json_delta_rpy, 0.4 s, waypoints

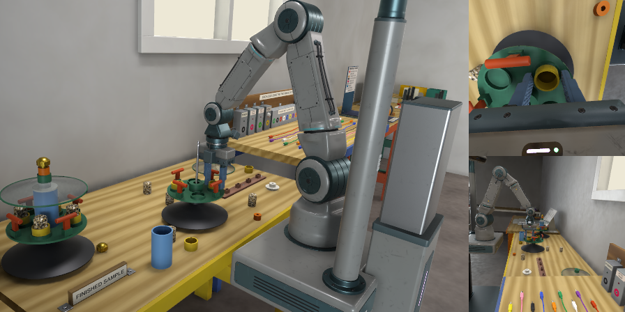R 427 -29 120, 0 0 -100, -100 -5 0, 44. Base. Camera -296 884 570, 56 -78 -29, -80 -60 7

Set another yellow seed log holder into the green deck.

{"arm": {"position": {"x": 8.4, "y": -20.2, "z": 51.7}, "grip": 0.46}, "base": {"forward": 0.1, "left": 0.0, "turn_left": 0.0}}
